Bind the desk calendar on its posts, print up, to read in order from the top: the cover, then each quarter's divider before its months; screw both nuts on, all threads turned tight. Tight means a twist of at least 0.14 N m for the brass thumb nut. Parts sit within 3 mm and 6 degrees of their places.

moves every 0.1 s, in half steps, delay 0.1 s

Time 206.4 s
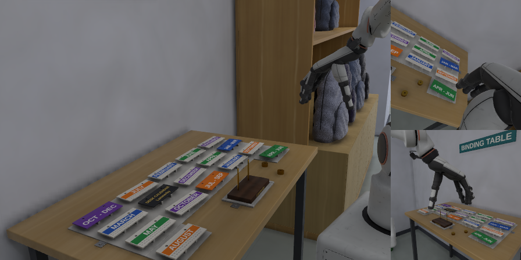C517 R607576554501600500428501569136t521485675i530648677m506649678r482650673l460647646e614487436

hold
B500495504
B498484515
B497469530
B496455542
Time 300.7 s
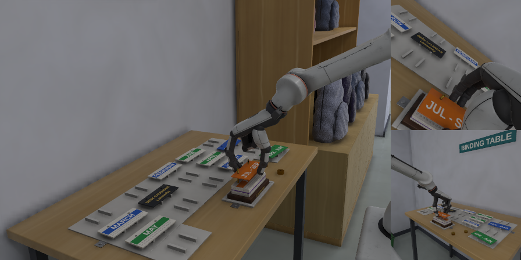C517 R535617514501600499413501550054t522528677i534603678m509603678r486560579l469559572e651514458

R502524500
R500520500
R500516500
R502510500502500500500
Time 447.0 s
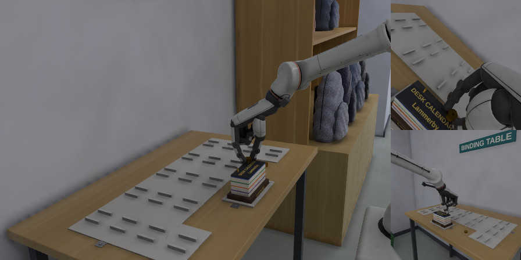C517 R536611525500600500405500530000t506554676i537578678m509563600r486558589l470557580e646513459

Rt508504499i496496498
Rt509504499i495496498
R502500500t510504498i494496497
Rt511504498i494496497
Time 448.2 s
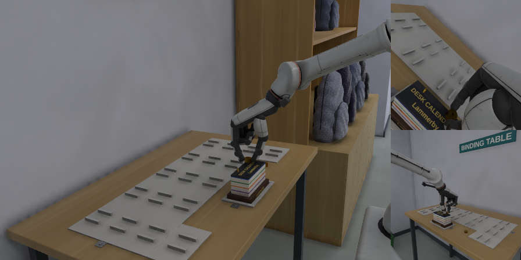C517 R536611525500600500405500530010t521544677i522588679m509563600r486558589l470557580e646513459

Rt485504500i513496500
Rt484508500i514493500
Rt491509500i509492500
Rt499509500i501492500
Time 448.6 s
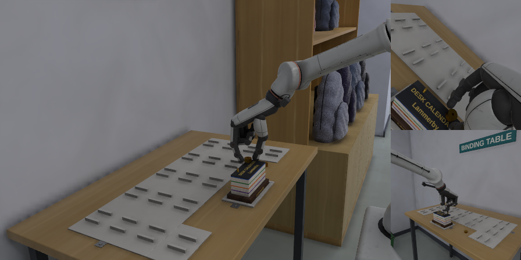C517 R536611525500600500405500530007t507546676i536586678m509563600r486558589l470557580e646513459

Rt506510499i496491498
Rt508509499i495490498
Rt508505500i496494498
Ri496495498
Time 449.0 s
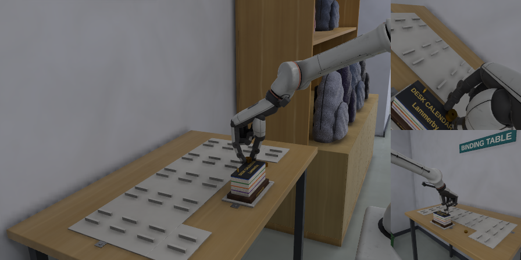C517 R536611525500600500405500530000t506554676i537579678m509563600r486558589l470557580e646513459

Rt509503499i495495497
Rt510503499i494496498
Rt511503498i493495497
Rt512505498i493495497
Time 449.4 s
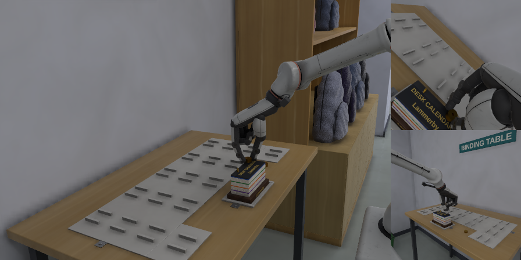C517 R536611525500600500405500530000t508551676i533582679m509563600r486558589l470557580e646513459

Rt512506498i494493497
Rt511508498i495492498
Rt508508498
Rt503498500i498501500
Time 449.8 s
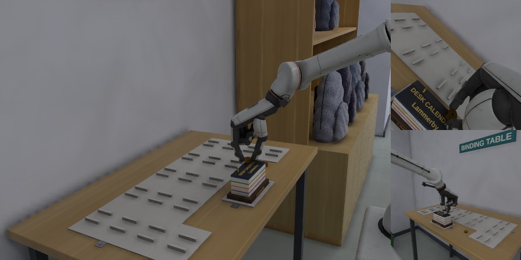C517 R536611525500600500405500530006t518547677i524586679m509563600r486558589l470557580e645513459

Rt501495499i499504499
Rt500495499i501504499
Rt494498500i506502500
Rt488502500i512498500
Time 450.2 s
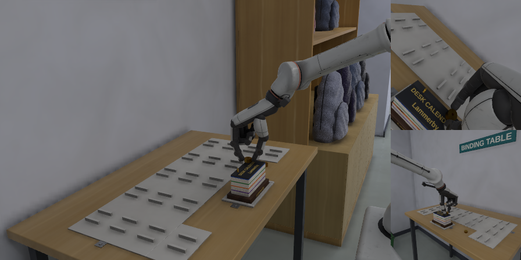C517 R536611525500600500405500530011t521543676i522589678m509563600r486558589l470557580e646513459

Rt484507500i515494500
Rt488509500i511492500
Rt495509500i504492500
Rt503510500i497491499
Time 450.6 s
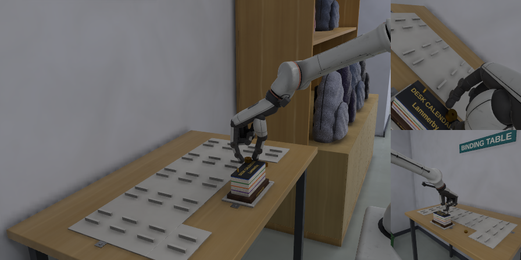C517 R536611525500600500405500530005t505548676i538584678m509563600r486558589l470557580e646513459

Rt508510499i495490498
Rt508505499i496494498
Rt508504499
Rt508503499i496495498
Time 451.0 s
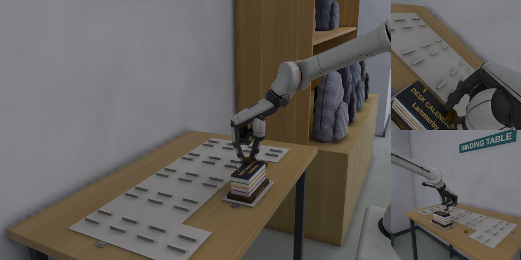C517 R536611525500600500405500530000t506554676i536579679m509563600r486558589l470557580e646513459

Rt509503499i495496498
Rt510503499i493496498
Rt511504498i493495497
Rt511505498i493494497
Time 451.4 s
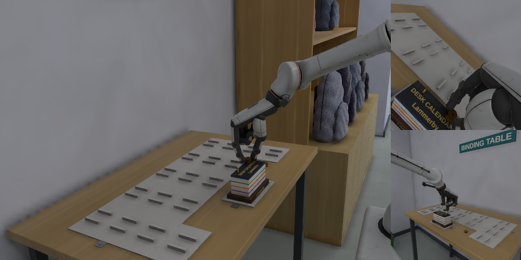C517 R536611525500600500405500530001t510550676i532582679m509563600r486558589l470557580e645513459

Rt511507498i495493497
Rt510508498i496492498
Rt505499500i497501500
Rt503497500i499503500
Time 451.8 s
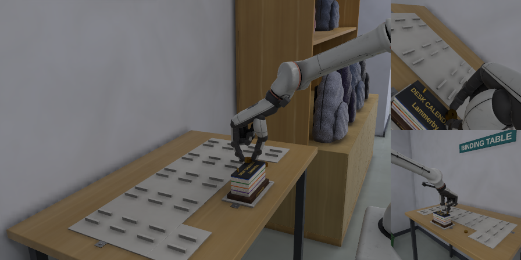C517 R536611525500600500405500530006t518547677i524586679m509563600r486558589l470557580e645513459

Rt501496499i500504499
Rt497497499i504503499
Rt490500500i509500500
Rt485505500i514495500
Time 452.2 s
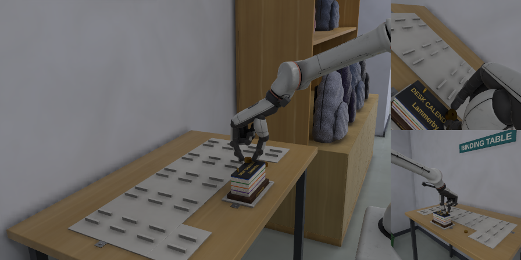C517 R536611525500600500405500530012t520543676i523589678m509563600r486558589l470557580e646513459

Rt485509500i513492500
Rt492509500i507492500
Rt500509500i500492499
Rt507509499i496491498
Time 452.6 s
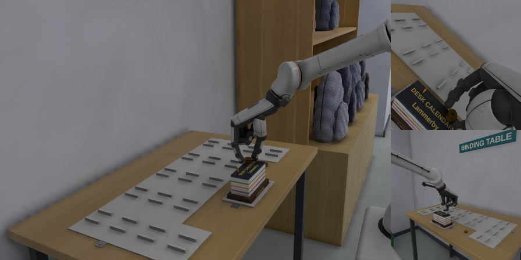C517 R536611525500600500405500530001t504550676i539582678m509563600r486558589l470557580e646513459

Rt508508499i495491498
Rt508505500i496494499
Rt508504499i496495498
Rt509504499i495495497
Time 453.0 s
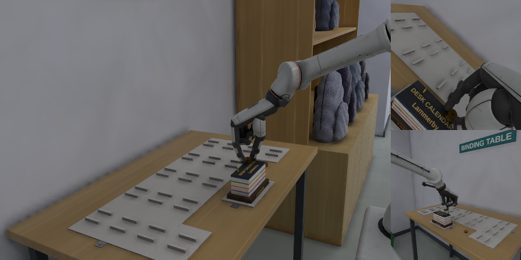C517 R536611525500600500405500530000t506554676i536579679m509563600r486558589l470557580e646513459

Rt510503498i494496497
Rt511504498i493495497
Rt512505498i493494497
Rt512506498i494493497
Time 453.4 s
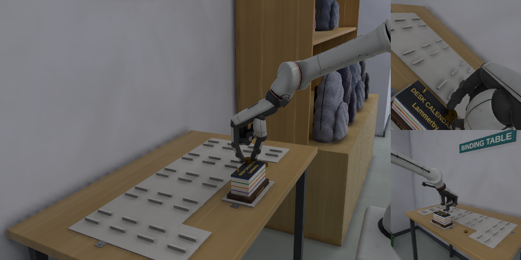C517 R536611525500600500405500530003t510549676i531584679m509563600r486558589l470557580e646513459

Rt510508498i495492498
Rt508509498
Rt502498500i498502500
Rt501495500i500504500
